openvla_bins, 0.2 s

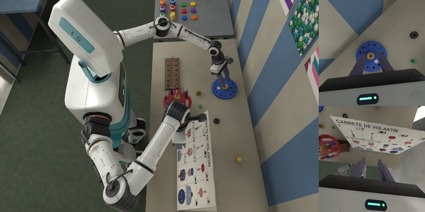R 84 147 957, 9 49 87, -4 87 -49, 48. L 399 -145 1356, 41 62 66, -60 74 -32, 48. Base. Camera 1226, -8 -49 -87

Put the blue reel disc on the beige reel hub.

128 128 128 128 128 128 96 134 129 138 122 123 121 95 128 128 128
